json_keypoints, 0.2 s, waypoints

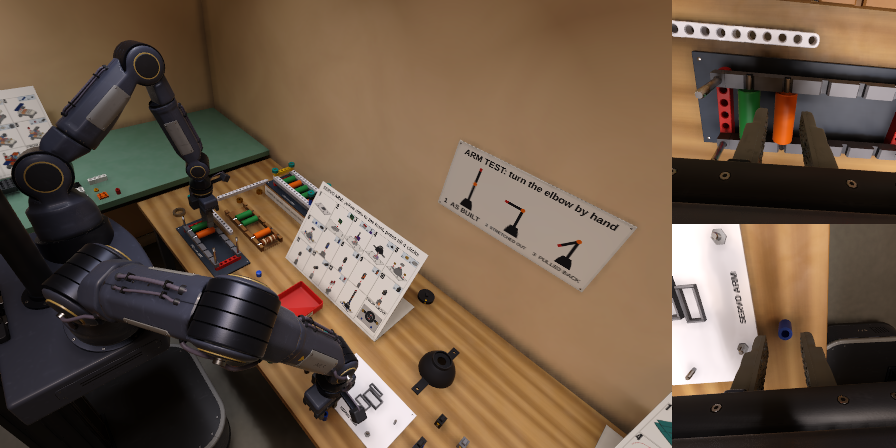R 360 -513 55, 0 0 -100, -100 -3 0, 30. L 417 214 79, 0 0 -100, 3 -100 0, 29. Base. Camera 84 -747 930, 53 54 -65, 76 -64 10
{"right": {"points": [360.4, -513.4, 175.1, 385.1, -512.5, 55.0, 335.1, -514.2, 55.1]}, "left": {"points": [417.2, 214.5, 199.4, 418.1, 189.7, 79.5, 416.6, 239.1, 79.4]}, "base": [0.0, 0.0, 0.000]}

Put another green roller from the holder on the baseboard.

{"right": {"points": [360.8, -513.2, 175.0, 385.5, -512.3, 55.0, 335.4, -514.0, 55.1]}, "left": {"points": [463.5, 222.8, 208.5, 464.1, 196.4, 88.6, 462.5, 248.8, 88.5]}}
